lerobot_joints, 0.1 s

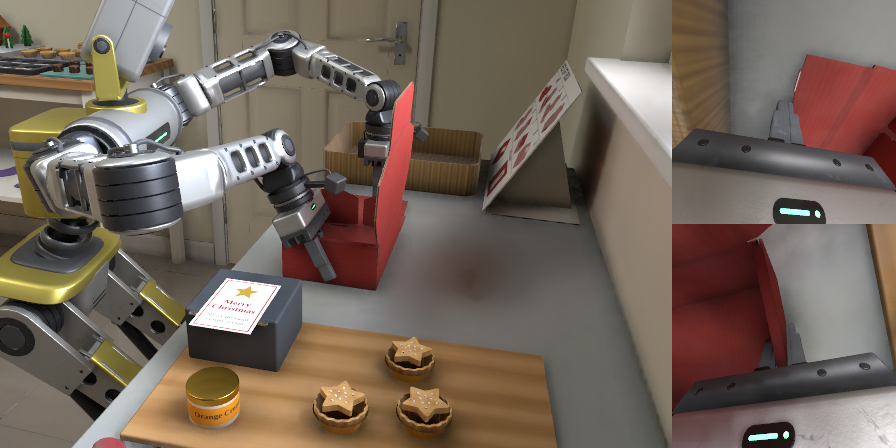R joints 110 49 -105 126 -107 81 -92, 439 -181 24, 45 -8 -89, -18 -98 0, 9. L joints 116 34 -122 83 114 -77 30, 511 205 17, 0 -1 -100, -17 -98 1, 0. Torso joints 223. Base. Camera 508 -1034 480, -6 91 -40, 100 8 2
{"right_j1.pos": 109.5, "right_j2.pos": 48.9, "right_j3.pos": -104.8, "right_j4.pos": 125.6, "right_j5.pos": -107.1, "right_j6.pos": 81.3, "right_j7.pos": -91.6, "right_grip.pos": 8, "left_j1.pos": 116.2, "left_j2.pos": 34.5, "left_j3.pos": -121.8, "left_j4.pos": 83.4, "left_j5.pos": 114.3, "left_j6.pos": -77.0, "left_j7.pos": 30.1, "left_grip.pos": 0, "t1.pos": 222.8, "forward.pos": 0.0, "left.pos": 0.0, "turn_left.pos": 0.0}

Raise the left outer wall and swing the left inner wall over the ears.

{"right_j1.pos": 109.3, "right_j2.pos": 48.8, "right_j3.pos": -105.0, "right_j4.pos": 125.7, "right_j5.pos": -107.7, "right_j6.pos": 81.0, "right_j7.pos": -91.3, "right_grip.pos": 0, "left_j1.pos": 117.6, "left_j2.pos": 34.2, "left_j3.pos": -119.9, "left_j4.pos": 82.6, "left_j5.pos": 116.1, "left_j6.pos": -79.5, "left_j7.pos": 30.0, "left_grip.pos": 0, "t1.pos": 222.7, "forward.pos": 0.0, "left.pos": 0.0, "turn_left.pos": 0.0}
